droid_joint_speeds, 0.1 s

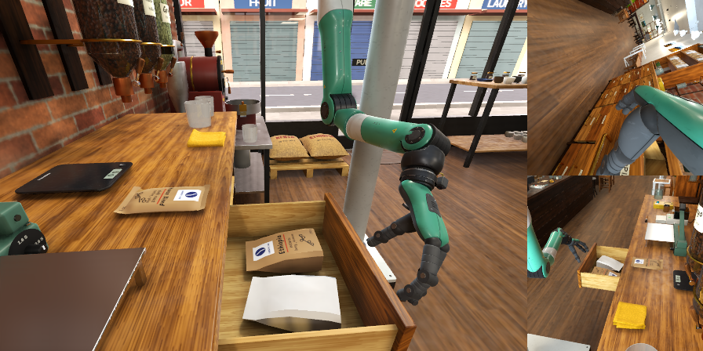R joints -100 10 86 -34 -63 6, 99 599 797, 50 0 -86, 0 100 0, 119, tips 21 -14 152, 30 130 153, 6 130 154. Camera 383 953 1182, -7 -90 -44, -100 8 -1

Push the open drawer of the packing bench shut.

[0.12, -0.01, 0.00, 0.07, 0.08, -0.11, 0.00, 0.000, 0.000, 0.000, 0.000, 0.000, 0.000, 0.000, 0.000, 0.000]
